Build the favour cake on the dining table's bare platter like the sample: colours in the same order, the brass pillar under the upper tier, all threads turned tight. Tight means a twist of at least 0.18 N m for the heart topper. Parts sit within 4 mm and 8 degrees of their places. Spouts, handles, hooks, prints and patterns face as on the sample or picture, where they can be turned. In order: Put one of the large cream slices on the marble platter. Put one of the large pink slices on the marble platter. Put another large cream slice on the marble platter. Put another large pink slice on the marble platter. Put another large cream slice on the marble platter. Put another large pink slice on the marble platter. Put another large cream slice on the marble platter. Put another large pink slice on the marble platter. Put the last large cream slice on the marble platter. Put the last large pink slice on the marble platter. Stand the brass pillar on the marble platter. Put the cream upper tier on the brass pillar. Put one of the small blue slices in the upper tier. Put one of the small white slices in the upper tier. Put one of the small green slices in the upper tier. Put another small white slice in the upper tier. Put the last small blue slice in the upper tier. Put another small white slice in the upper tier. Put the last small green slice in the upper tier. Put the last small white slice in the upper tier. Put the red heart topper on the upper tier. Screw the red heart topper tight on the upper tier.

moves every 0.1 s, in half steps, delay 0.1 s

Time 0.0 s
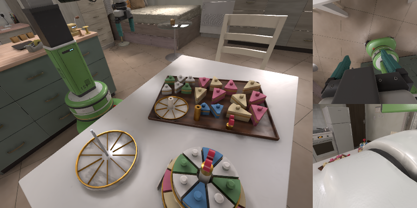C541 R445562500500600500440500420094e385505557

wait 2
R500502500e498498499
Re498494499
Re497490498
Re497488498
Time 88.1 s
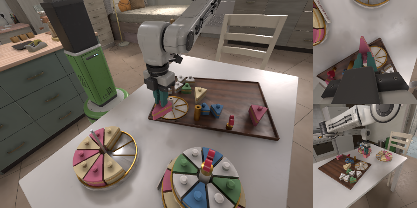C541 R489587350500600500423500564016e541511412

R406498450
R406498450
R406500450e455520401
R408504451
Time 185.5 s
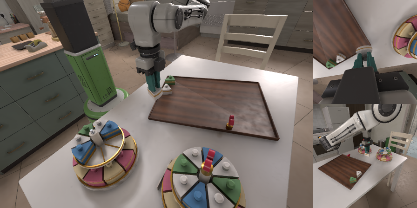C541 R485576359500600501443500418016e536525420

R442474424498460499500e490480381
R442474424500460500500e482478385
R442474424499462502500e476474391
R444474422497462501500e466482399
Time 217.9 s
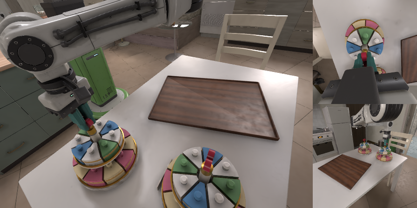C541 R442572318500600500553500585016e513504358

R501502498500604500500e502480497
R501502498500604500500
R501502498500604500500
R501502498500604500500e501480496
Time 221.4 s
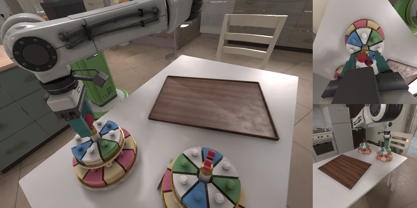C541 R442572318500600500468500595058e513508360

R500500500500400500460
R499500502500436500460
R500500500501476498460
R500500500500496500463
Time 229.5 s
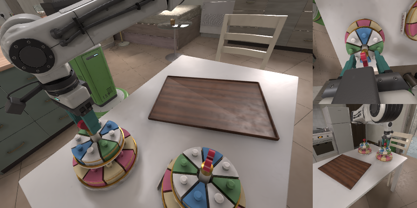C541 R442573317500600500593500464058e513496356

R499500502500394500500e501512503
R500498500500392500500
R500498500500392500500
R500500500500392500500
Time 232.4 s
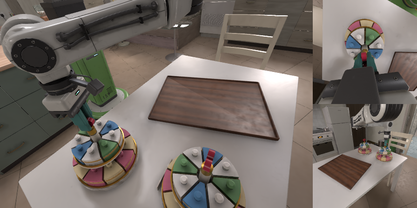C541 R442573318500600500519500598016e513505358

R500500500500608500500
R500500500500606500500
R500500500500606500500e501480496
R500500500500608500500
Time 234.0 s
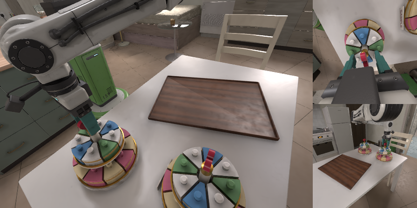C541 R442573317500600500578500438058e513495356

hold
hold
R500500500500456500500e502504501
R500500500500414500500
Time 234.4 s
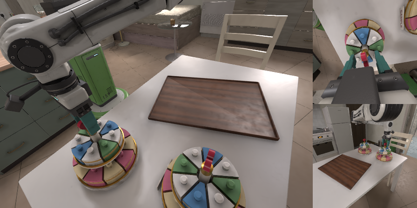C541 R442573318500600500580500440058e513495356

R500500500500396500500e504514505
R500498500500394500500
R500500500500392500500e502512504
R500500500500392500500
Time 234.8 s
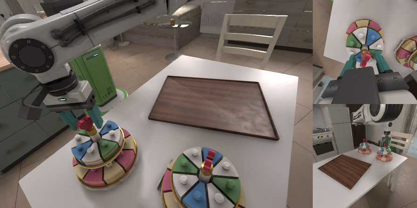C541 R442573318500600500598500522058e513499357

R500500500500392500500
R500498500500392500500e501518506
R500500500500394500500
R500500500500394500500
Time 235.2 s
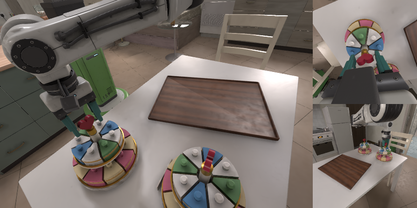C541 R442573317500600500561500579058e513502358

R499500502500394500500e499518504
R499498502500392500500
R500498500500392500500
R500500500500394500460e497522505
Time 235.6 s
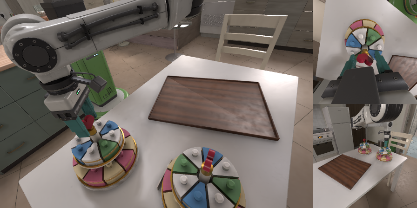C541 R442573318500600500478500597058e513508359

R500500500501394498460
R500500500501400498460
R500500500500436500460
R500500500500476500460
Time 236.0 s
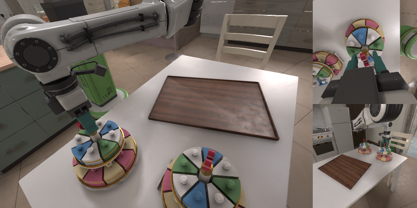C541 R442573318500600500425500566042e513511360

R500498500500496500462
hold
hold
hold
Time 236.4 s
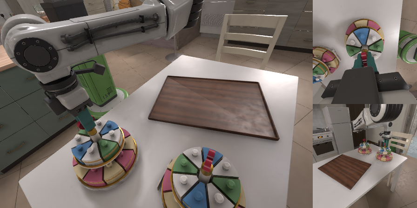C541 R442573318500600500422500562016e513513361

R500500500500544500500e503480495
R500500500500588500500
R500500500500606500500
R500500500500608500500
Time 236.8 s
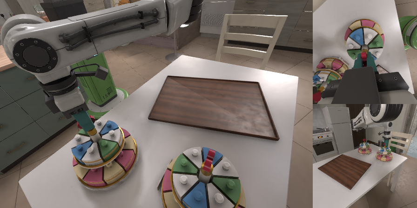C541 R442573318500600500452500588016e513510360

R500500500500608500500e502476494
R500500500500608500500
R500500500500606500500e502476494
R500500500499606502500
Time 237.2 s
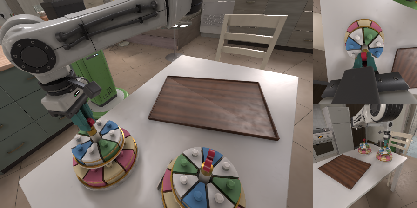C541 R442573318500600500538500593016e513504358

R500500500499608502500e502474494
R500500500500608500500
R500500500500606500500
R500500500500606500500
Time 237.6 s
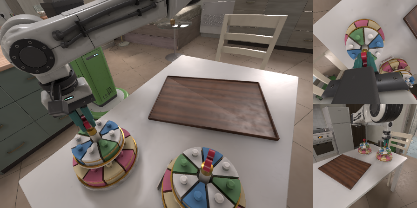C541 R442573318500600500592500539016e513500357

R500500500500608500500e499484497
R500500500500608500540
R500500500500608500540e501478496
R500500500500600500540
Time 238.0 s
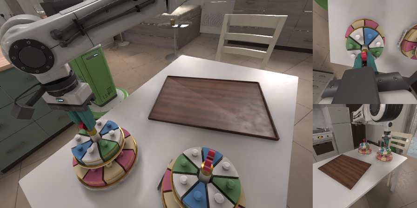C541 R442573318500600500596500471016e513497356

R502500501500564500540
R499498502500524500532
hold
hold
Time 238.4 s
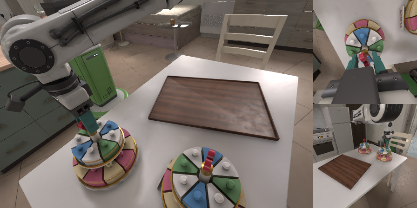C541 R442573318501600500578499437053e513495356

hold
hold
R500500500500456500500
R500500500500412500500e502512504
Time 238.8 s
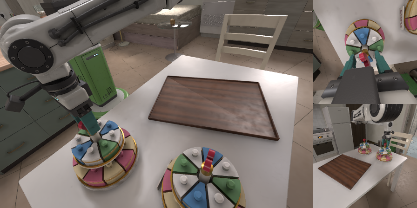C541 R442573318501600500580499440058e513495356

R500500500500394500500
R500500500500394500500e502512504
R500500500500394500500
R500498500500394500500
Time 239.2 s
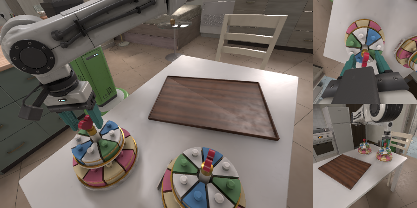C541 R442573318500600500599500512058e513498356

R500498500500392500500e501518506
R500500500500392500500
R500500500500394500500e501516506
R500500500500394500500
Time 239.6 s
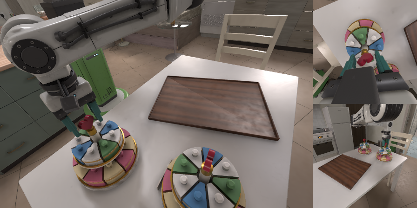C541 R442573318500600500561500579058e513502358

R500498500500392500500
R500500500500392500500e499518504
R499500502500394500500
R499500502501394498460
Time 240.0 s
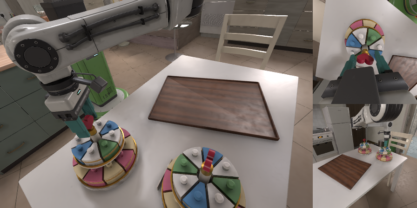C541 R442573317500600500488500599058e514506359

R500500500501392498460e497524505
R500500500500400500460
R500498500500436500460
R500500500500476500460
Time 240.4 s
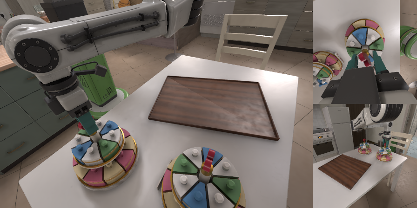C541 R442573318500600500425500566042e513511360

R500500500500496500462
hold
hold
hold
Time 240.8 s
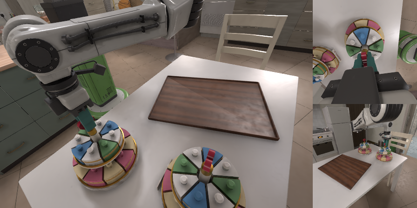C541 R442573318500600500422500562016e513512361

hold
R500498500500544500500
R500498500500588500500e503474492
R500498500500606500500
R500498500500606500500e501470491
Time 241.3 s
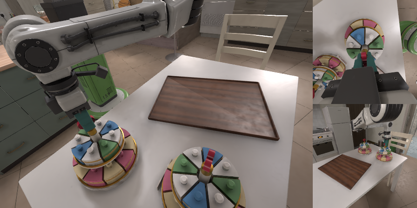C541 R442573318500600500453500588016e513509359

R500498500500608500500
R500498500500608500500
R500498500500606500500e502476494
R500498500500606500500
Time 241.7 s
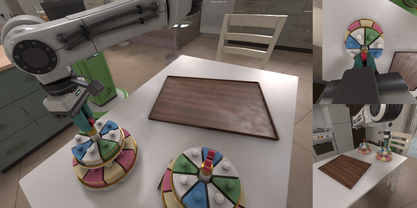C541 R442573318500600500529500596016e513504358

R500498500500608500500
R500498500499608502500e501480496
R500498500499608502500
R499498502500608500500
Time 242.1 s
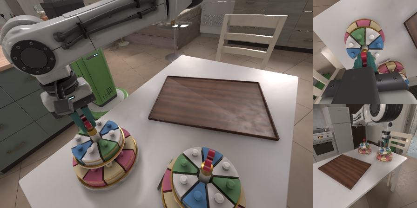C541 R442573317500600500588500547016e513499357

R499498502500606500500e501480496
R501498503500606500540
R502498501500608500540
R502498501500602500540e499482497
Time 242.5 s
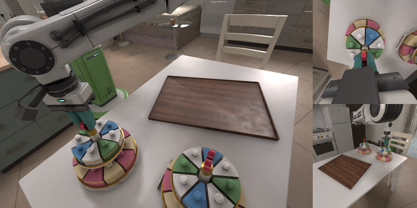C541 R442573317500600500598500481016e513497356

R502498501500564500540
R499500502500524500534
hold
hold
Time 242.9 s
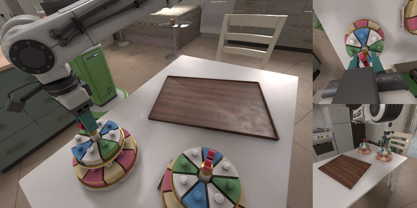C541 R442573318500600500578500437047e513495356

hold
hold
hold
hold
R500500500500456500500
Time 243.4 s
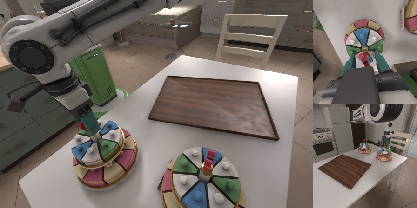C541 R442573318500600500578500438058e513495356

R500500500500412500500
R500500500500394500500e502514504
R500498500500394500500
R500498500500394500500
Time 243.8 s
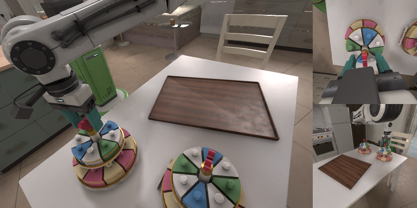C541 R442573318500600500600500493058e513498356

R500500500500394500500e502512504
R500500500500392500500
R500498500500392500500
R499500502500394500500
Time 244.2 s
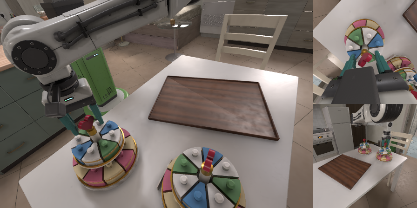C541 R442573317500600500582500558058e513500357

R500500500500394500500e499516504
R500500500500392500500
R500500500501392498500
R499500502501394498500
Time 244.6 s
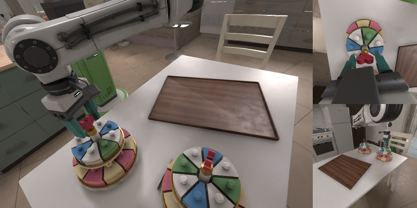C541 R442573318500600500507500600058e514506359

R498498499500394500460e497520505
R500500500500392500460
R500500500500400500460
R500500500500436500500
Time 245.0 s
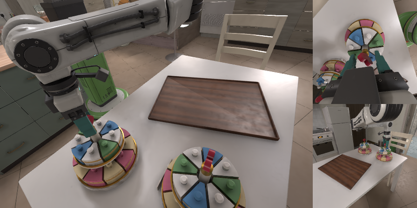C541 R442573318500600500435500576058e513511360

R500498500500476500460
R500498500500496500460
R500500500500500500461e499494497
Re499494497
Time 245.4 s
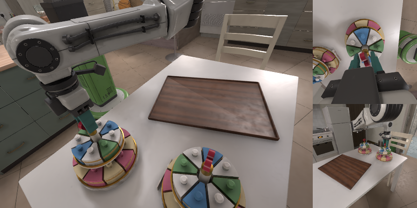C541 R442573317500600500421500562030e513512361

hold
hold
R500500500500544500500
R500500500500588500500
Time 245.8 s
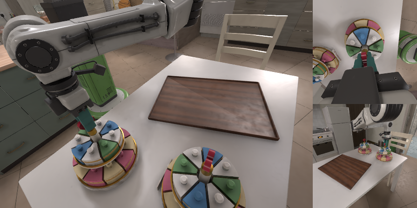C541 R442573318500600500422500562016e513512360

R500500500500606500500e502468489
R500500500500608500500
R500500500498608499500
R500500500498608499500
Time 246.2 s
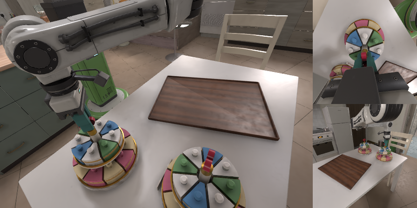C541 R442573318500600500490500599016e513506359

R500500500500606500500e502476494
R500500500500606500500
R500500500500608500500
R500500500500608500500e501480496
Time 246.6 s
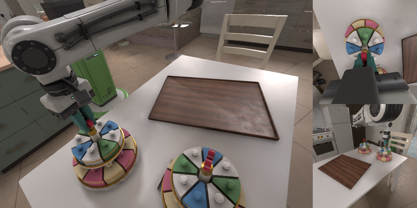C541 R442573318500600500555500584016e513502358

R500500500499608502500
R500500500499608502500e501478496
R500500500500606500500
R500498500500606500540
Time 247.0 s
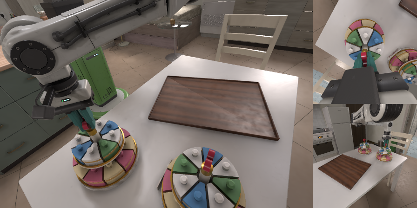C541 R442573317500600500598500520016e513498356

R500498500500608500540e499486497
R502498501500600500540
R502500501500564500540
R499500502
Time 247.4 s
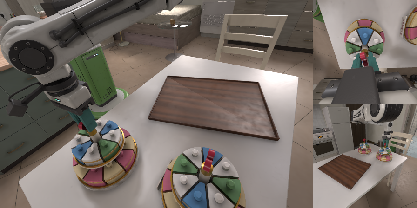C541 R442573317500600500584500446027e513495356

hold
hold
hold
hold
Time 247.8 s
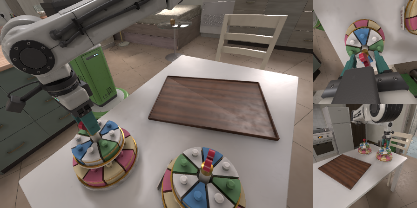C541 R442573318500600500578500438056e513495356

hold
hold
hold
hold
R500500500500458500500e502500501
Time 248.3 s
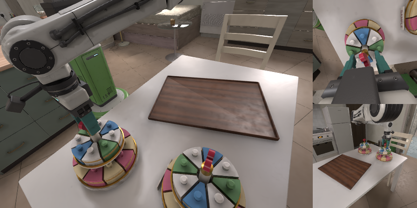C541 R442573318500600500578500438058e513495356

R500500500500414500500
R500500500500394500500
R500500500500394500500e502512504
R500498500500394500500
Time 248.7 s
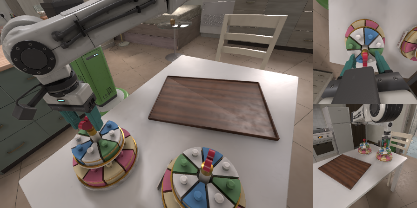C541 R442573318500600500600500493058e513497356

R500498500500392500500
R500500500500392500500e501518506
R500500500500392500500
R500500500500394500500
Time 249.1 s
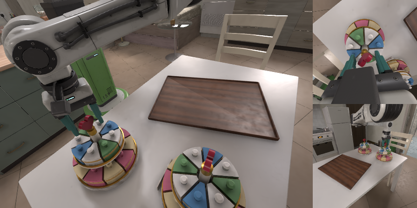C541 R442573318500600500576500565058e513500357

R500500500501394498500e499520504
R500500500501392498500
R500498500500392500500e499516504
R499500502500394500500
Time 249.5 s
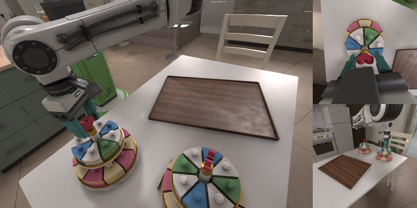C541 R442573317500600500497500600058e513506359

R499500502500394500460
R500500500500394500460e497522505
R500500500500400500460
R500498500500436500460
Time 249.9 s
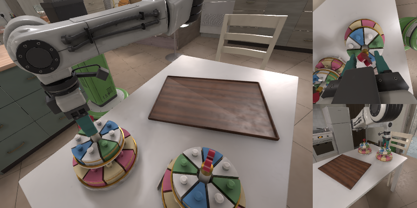C541 R442573317500600500429500570047e513511360

R500500500500476500460
R500500500501496498462
hold
hold
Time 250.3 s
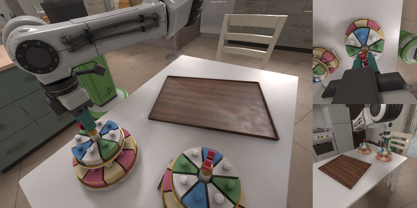C541 R442573318500600500422500562016e513511360

hold
R500498500500540500500
R500498500500580500500e503478495
R500498500500598500500
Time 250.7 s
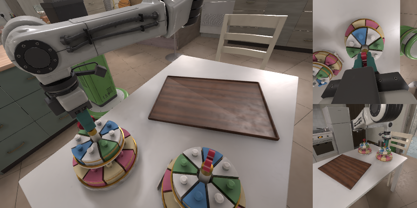C541 R442573318500600500435500576016e513511360

R500498500500600500500
R500498500499600502500e502476494
R500498500499598502500
R500498500500598500500
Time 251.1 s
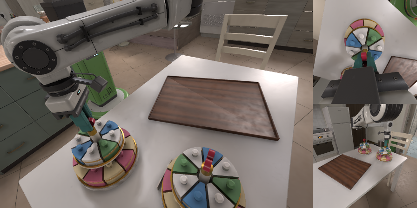C541 R442573318500600500502500600016e513506359

R500498500500600500500e502476494
R500498500500600500500
R500498500500598500500
R500498500500598500500e501482496
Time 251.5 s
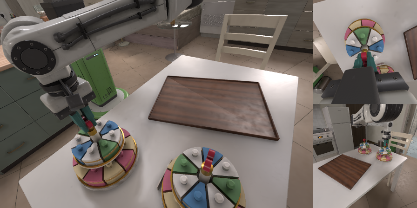C541 R442573317500600500574500567016e513501357

R500498500500598500540
R500498500500600500540
R500498500500592500540e499486497
R500498500500558500540
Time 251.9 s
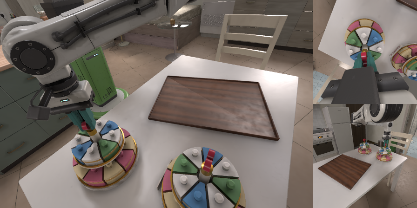C541 R442573317500600500599500511016e513499356

R500498500500522500540
R500500500500504500536
hold
hold
